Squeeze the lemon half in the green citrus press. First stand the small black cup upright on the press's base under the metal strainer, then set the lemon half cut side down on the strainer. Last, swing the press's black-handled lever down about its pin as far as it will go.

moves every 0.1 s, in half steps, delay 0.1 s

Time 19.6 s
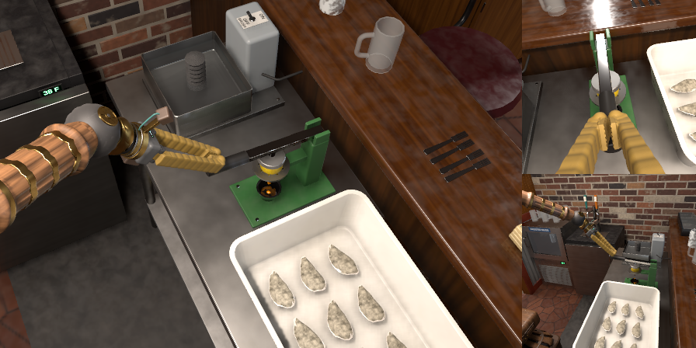C557 R489765431562572532546500411000

R498550500
R498552500
R498552500
R500554500
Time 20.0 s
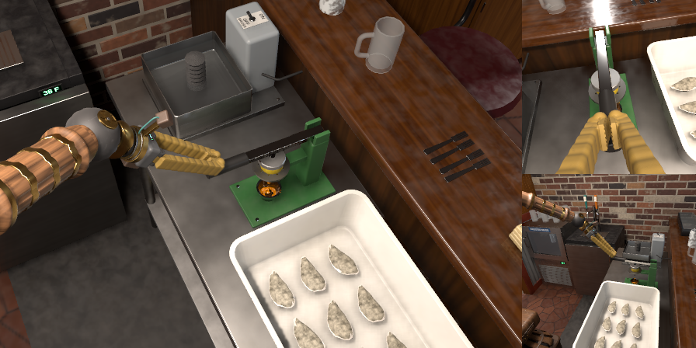C557 R489768431562571532546500411000

hold
R500548500
hold
hold
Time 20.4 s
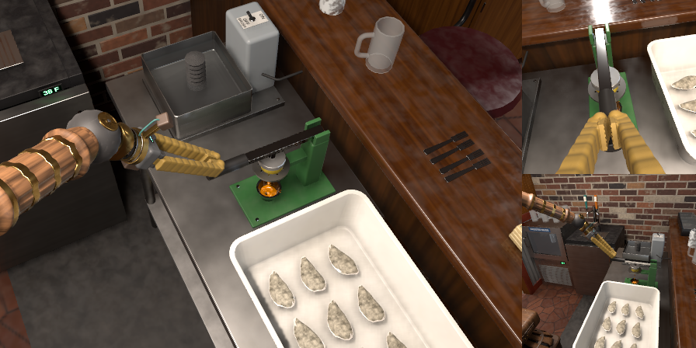C557 R489769431562572532546500411000

hold
hold
hold
R502516502
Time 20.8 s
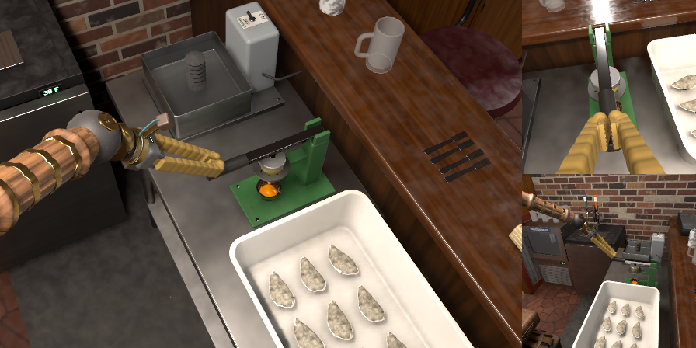C557 R489769431562572532546500411000

R504488503
R509452506
R515422508
R522412512
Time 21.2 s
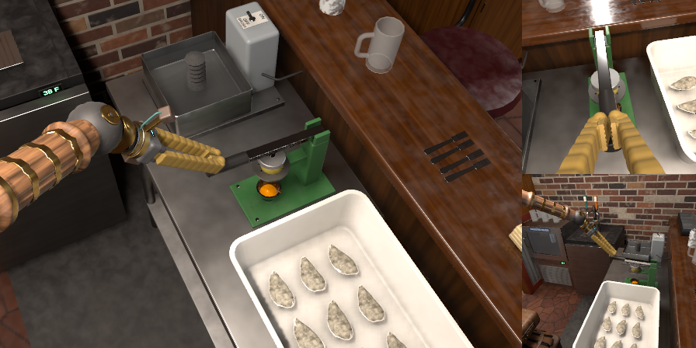C557 R489761431561573531546500411000

R530412515
R539410520
R549408526
R558412529
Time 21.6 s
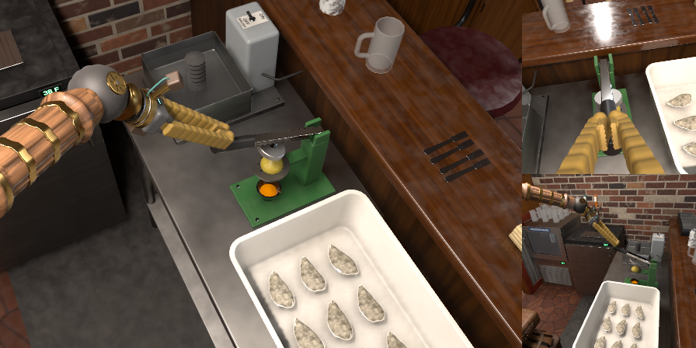C557 R494743434560573531546500411000

R564418532
R567428535
R565438535
R556454529
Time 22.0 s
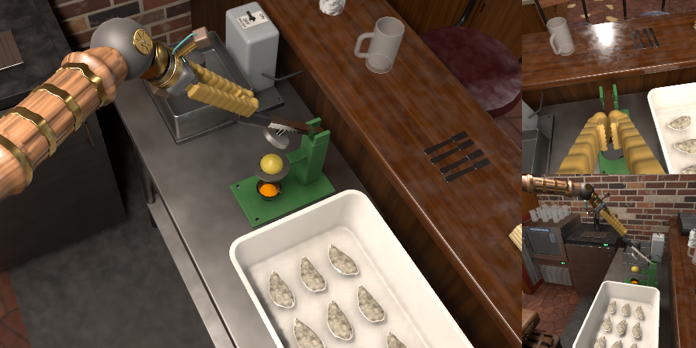C557 R507724440560574531546500411000

R545468523
R537478520
R532480517500500498540
R517470509500500500540
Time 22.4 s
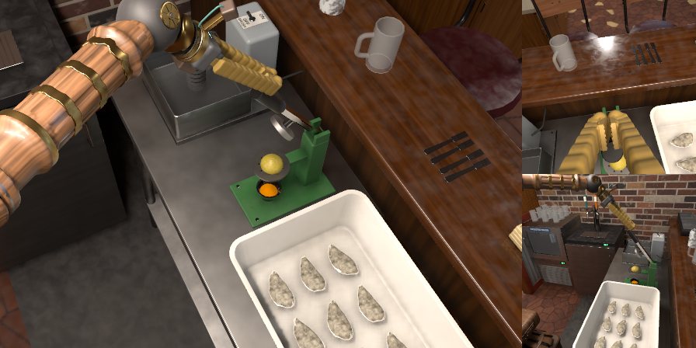C557 R518715446561573531546500411000

R498448498500500498540
R472428483500500498540
R451420474500500500540
R446424471502500500540
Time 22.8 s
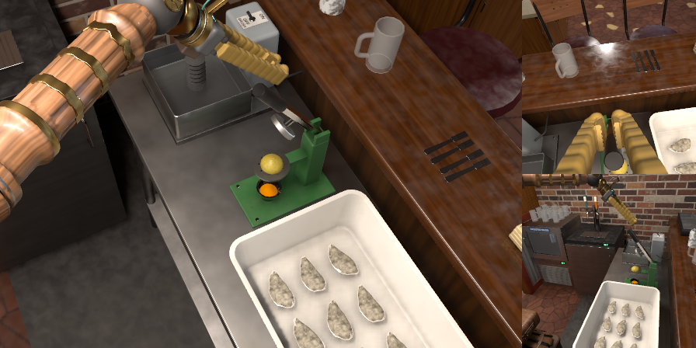C557 R515703444561573531546500411018

R451436474500500500540
R462454482500500500539
R476470488
R489486492
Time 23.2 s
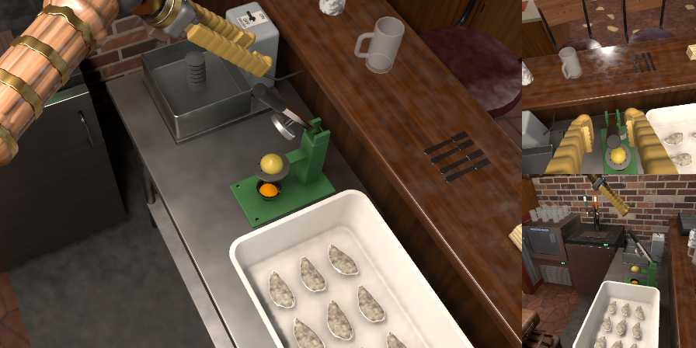C557 R506692440561573532546500411049

hold
hold
hold
hold
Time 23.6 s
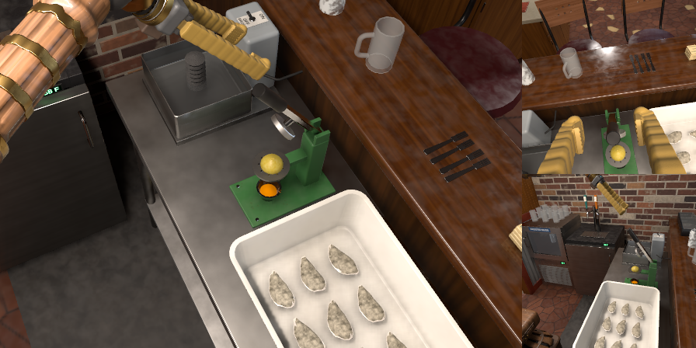C557 R505690439561573532546500411070

hold
hold
hold
hold
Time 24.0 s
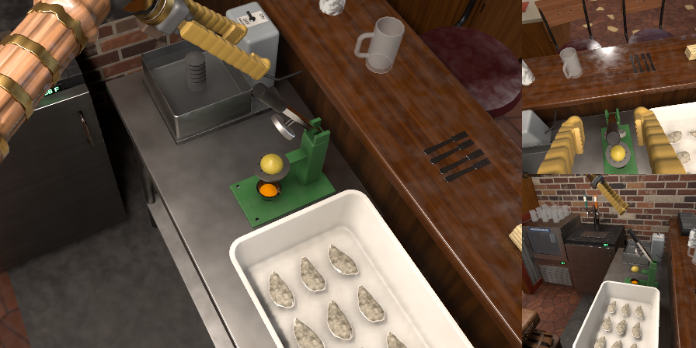C557 R505690439561573532546500411070

hold
hold
hold
hold
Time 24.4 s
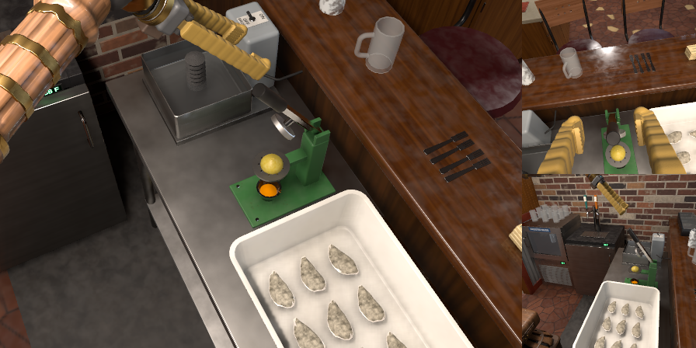C557 R505690439561573532546500411070

hold
hold
hold
hold
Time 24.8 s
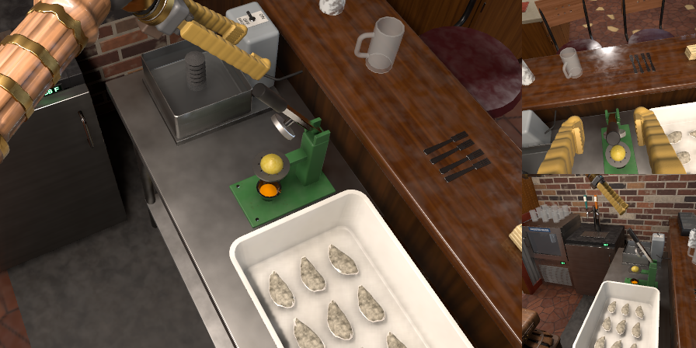C557 R505690439561573532546500411070

hold
hold
hold
hold
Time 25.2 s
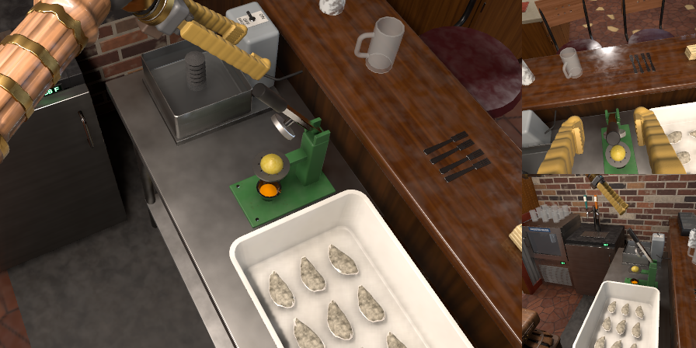C557 R505690439561573532546500411070

done
